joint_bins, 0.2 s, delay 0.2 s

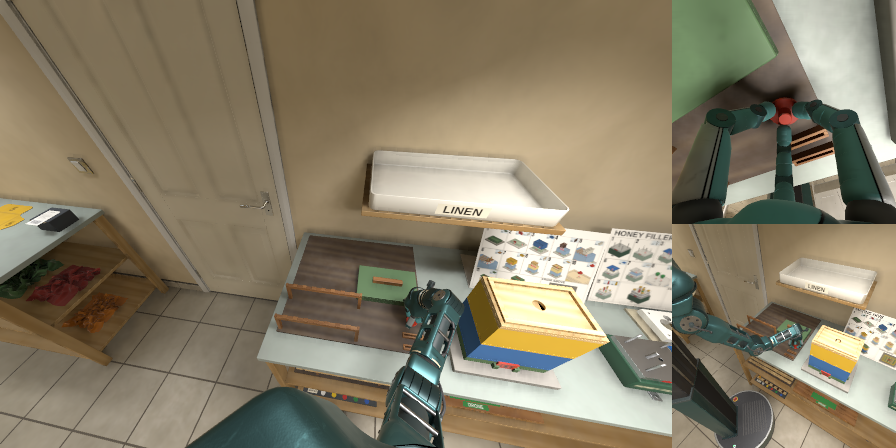R joints -19 28 65 35 -72 118, 524 217 884, 0 0 -100, -24 -97 0, 23, tips 0 -20 152, 17 10 152, -18 10 153. Torso joints 790. Base. Head 55 42. Camera 78 68 1692, 43 61 -67, 82 -57 0

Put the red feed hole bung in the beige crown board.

128 128 128 128 128 128 32 128 128 128 128 128 128 128 128 128 128 128 128 128 128 128
